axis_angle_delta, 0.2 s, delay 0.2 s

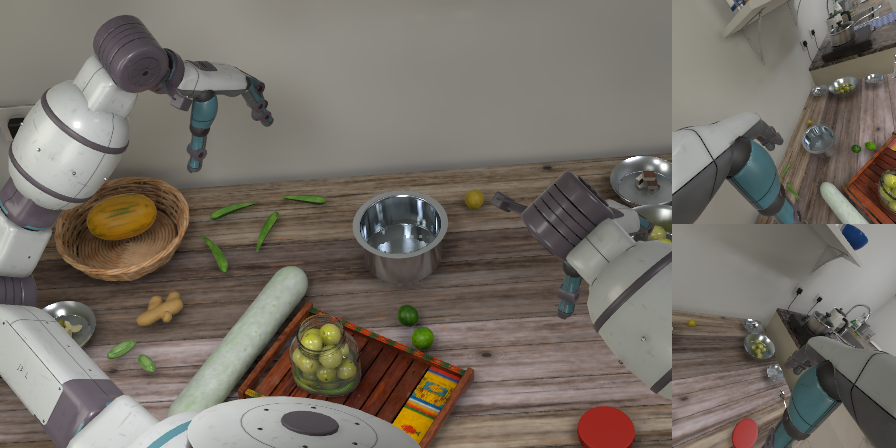R 711 10 362, 0 0 -100, 100 0 0, 119, tips 21 -14 152, 30 130 154, 6 130 155. L 543 583 418, 0 0 -100, -100 0 0, 119, tips 21 13 152, 30 -130 154, 6 -130 154. Camera -201 -544 1543, 45 54 -71, 70 -71 -10

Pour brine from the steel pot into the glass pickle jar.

left position: 0.7 -0.1 -0.8; rotation: -0.23 -0.31 -0.92 2.0; gripper: 10.8; thumb: 0.0 -0.9 0.1; index: 0.0 0.9 0.1; middle: 0.0 0.9 0.0
